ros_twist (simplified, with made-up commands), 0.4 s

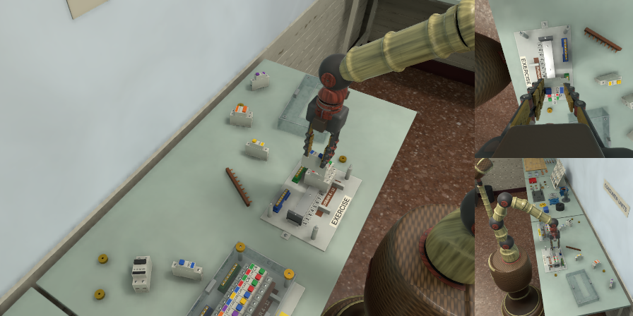R 431 -138 179, 1 -1 -100, 96 -28 1, 43. Base. Camera 390 632 975, 23 -63 -74, -94 -34 0

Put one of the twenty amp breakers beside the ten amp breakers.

twist: {linear: {x: -0.023, y: 0.012, z: -0.119}, angular: {x: 0.00, y: 0.00, z: 0.14}}
gripper: {position: 0.033}
cmd_vel: {linear: {x: 0.000, y: 0.000}, angular: {z: 0.000}}
